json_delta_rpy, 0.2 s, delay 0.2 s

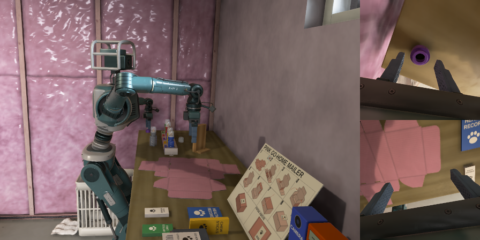R 434 -416 1081, 0 0 -100, 0 -100 0, 110. L 190 660 865, 0 0 -100, 29 -96 0, 58. Base. Camera 283 -1680 1424, 7 98 -21, 100 -6 4

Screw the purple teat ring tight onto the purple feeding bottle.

{"left": {"position": {"x": -0.3, "y": 0.2, "z": -8.8}}}
